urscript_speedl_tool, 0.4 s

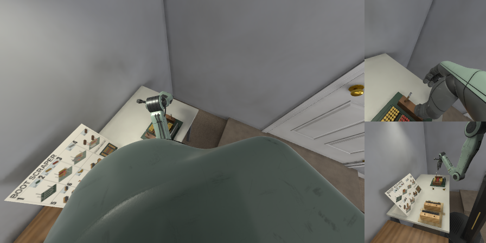R -130 674 473, -13 99 10, 34 -5 94, 66, tips 19 14 149, 28 99 150, 5 99 150, -16 100 146. Base. Camera 890, 0 89 46, 100 0 0

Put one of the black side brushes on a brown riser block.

speedl(in_tool([0.019, -0.015, -0.019, -0.01, 0.01, -0.07]), a=5)
rq_move(104)
set_thumb([0.000, -0.003, 0.000])
set_index([0.000, 0.000, 0.000])
set_middle([0.000, 0.000, 0.000])
set_ring([0.000, 0.000, 0.000])
set_base([0.000, 0.000, 0.000])
